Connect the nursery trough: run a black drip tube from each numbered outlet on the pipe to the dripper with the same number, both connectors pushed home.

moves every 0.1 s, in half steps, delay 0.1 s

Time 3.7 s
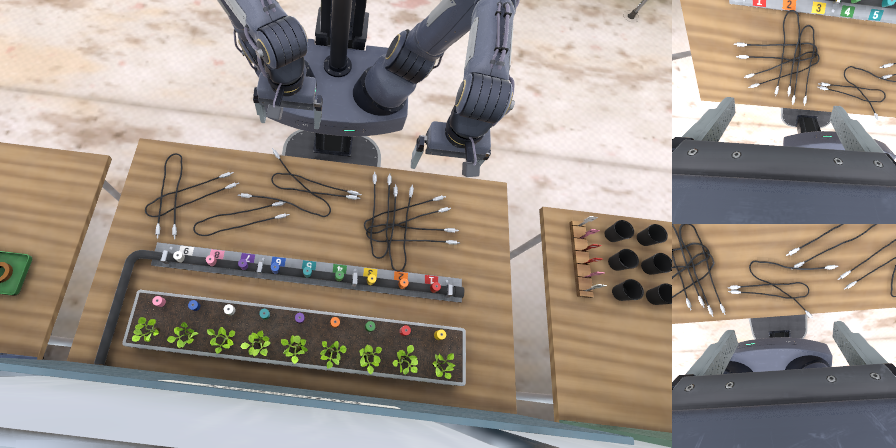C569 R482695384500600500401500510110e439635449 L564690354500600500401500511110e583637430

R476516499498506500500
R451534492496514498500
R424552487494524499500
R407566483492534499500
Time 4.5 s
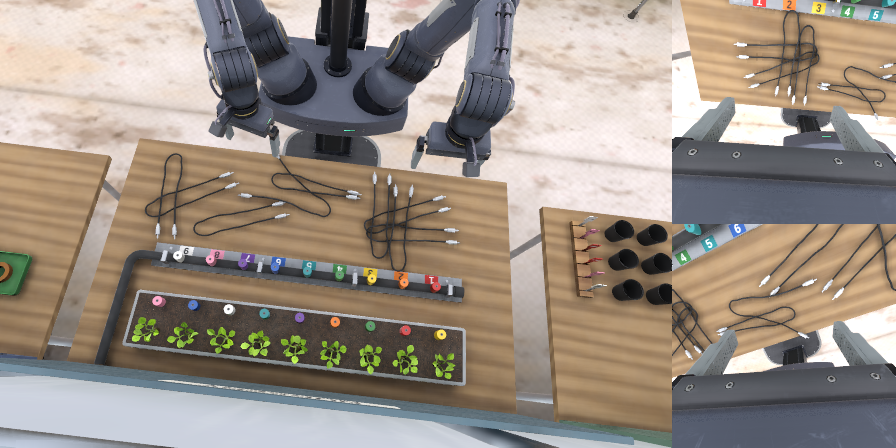C569 R456713378501600491410505543110e434635456 L564690354499600500401500511110e583637430

R410568485485560490500
R414564484482562488496
R422560485482560486500
R426556487484562484487
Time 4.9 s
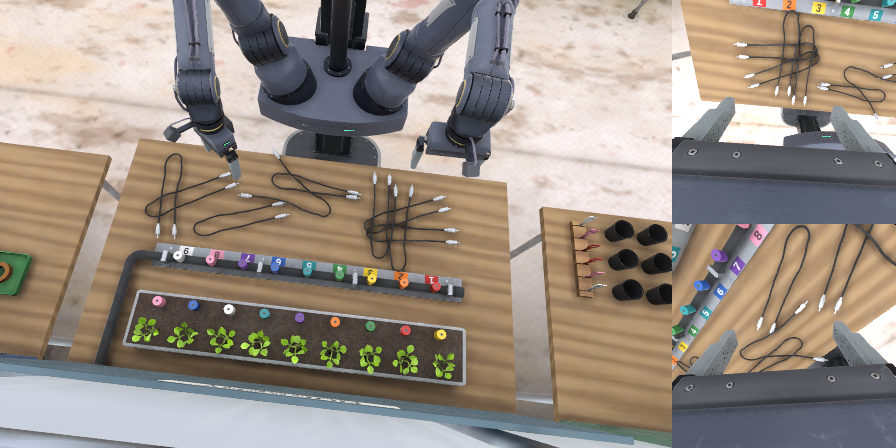C569 R436729374502598479438518577110e432636457 L564690354500600500401500511110e583637430

R432552488486562482500
R438550489485560480487
R441548491483558478500
R445546492485558478485
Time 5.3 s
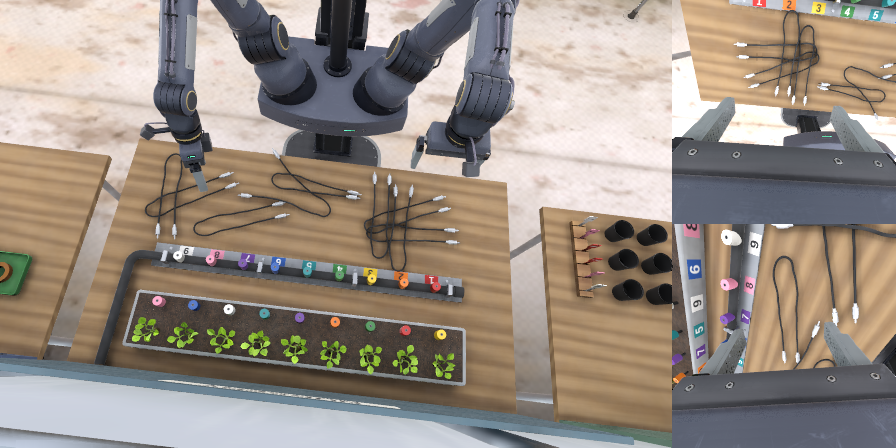C569 R421741371504594467482533593084e430637451 L564690354500600500401500511110e583637430

R447544492485556476500
R451542492485556474484
R453540492487556471500
R457540493486556469484
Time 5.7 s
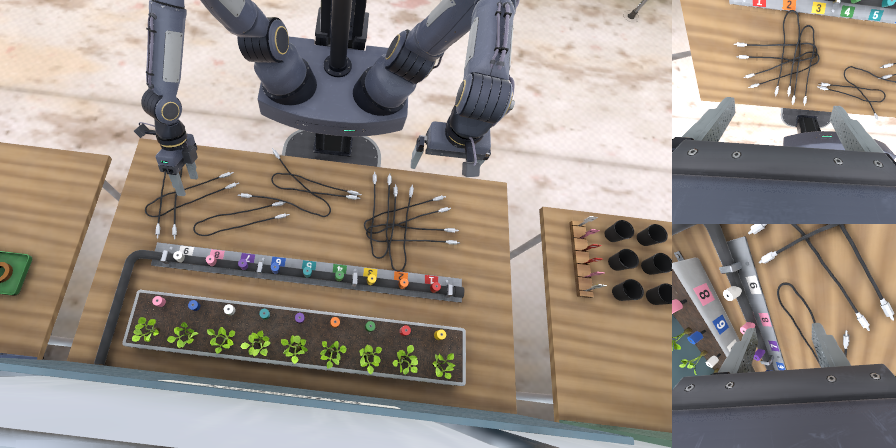C569 R410751369504589455529542586055e425641445 L563690354500600500401500511110e583637430

R459538493484552468500
R461538495484552466489
R461538495486552463500
R465538494487552461497
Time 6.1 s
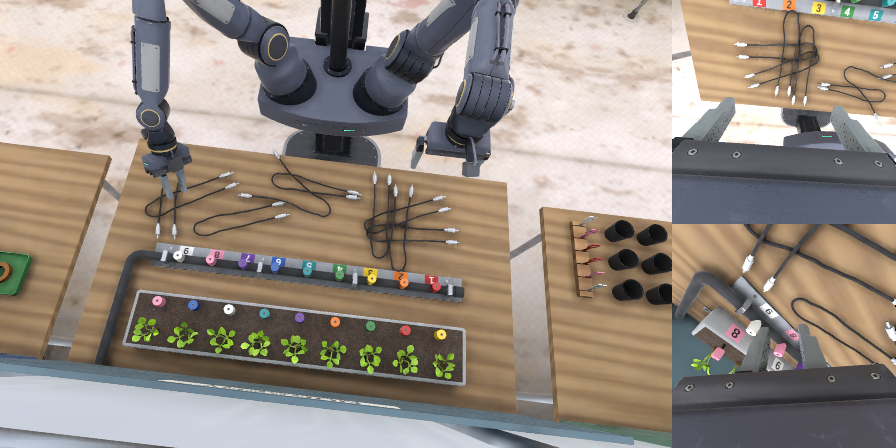C569 R400760367505583444570537561029e413648444 L563690354500600500401500511110e583637430

R467538496487550459500
R470536498485548459500
R475534497488542463500
R480530498490534469500e444562537
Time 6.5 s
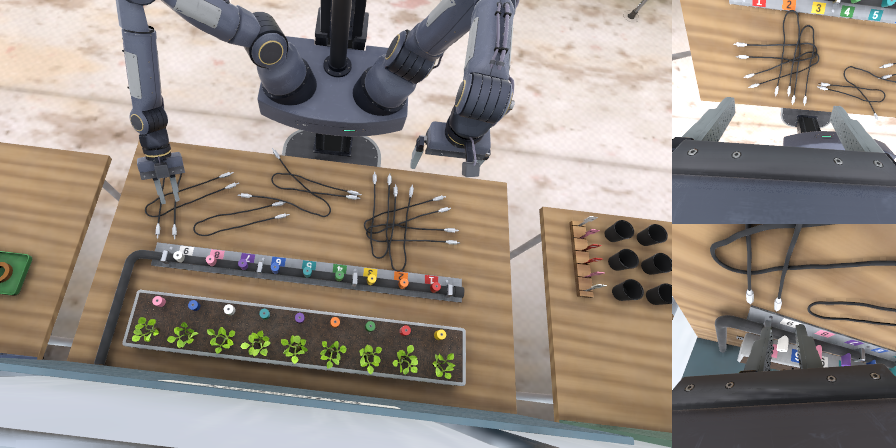C569 R393769366506575435595516527026e397660449 L563690354500600500401500511110e583637430

R488528497493522479500e455556531
R492524501495510491500e470544520
R498514500498504496500e485524508
Re494508503
